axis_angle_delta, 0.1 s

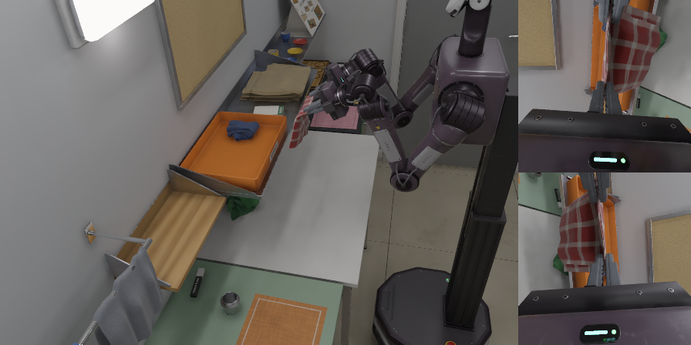R 532 82 584, 80 40 -45, 50 0 87, 4. L 531 185 583, 86 -14 -50, -50 0 -86, 3. Base. Camera 258 1483 1324, 27 -76 -59, -96 -28 -8

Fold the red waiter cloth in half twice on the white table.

right position: 0.0 0.0 0.9; rotation: 0.86 -0.46 -0.21 0.1; gripper: 0.1
left position: 0.1 0.0 0.9; rotation: 0.11 -0.93 0.34 0.1; gripper: 0.0
base: 0.0 0.0 0.0
